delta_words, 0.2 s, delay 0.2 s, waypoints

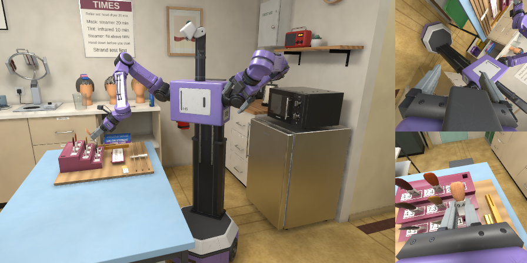R -550 392 1280, -76 64 -13, -24 -9 97, 21. L 146 160 1017, -36 72 59, -57 -67 47, 94. Base. Camera 516, 0 27 96, 100 -1 0

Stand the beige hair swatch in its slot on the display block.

R left 64 up 14 near 7 tipnear 12 ccw 4 tipleft 26 close 21 L right 0 tipright 1 B500500500
